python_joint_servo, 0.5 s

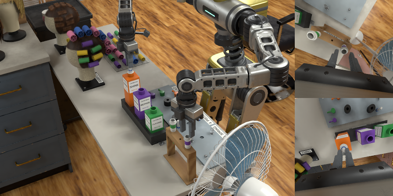R joints 100 33 -101 100 -83 83 -114, 445 -116 1027, 1 0 -100, 0 100 0, 11. L joints 88 68 -90 94 -91 89 -139, 447 382 1002, 0 0 -100, -25 97 0, 34. Torso joints 470. Base. Camera 1038 1428 1979, -32 -76 -57, -90 44 -7
right.servo_j([1.751, 0.576, -1.762, 1.739, -1.442, 1.456, -1.997])
right.gripper.move(0.011)
left.servo_j([1.534, 1.184, -1.565, 1.640, -1.587, 1.547, -2.432])
left.gripper.move(0.034)
torso.move(0.470)
base.move(0.000, 0.000, 0.000)

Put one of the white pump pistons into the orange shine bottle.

right.servo_j([1.741, 0.574, -1.768, 1.739, -1.452, 1.446, -1.995])
right.gripper.move(0.025)
left.servo_j([1.520, 1.183, -1.569, 1.635, -1.593, 1.531, -2.436])
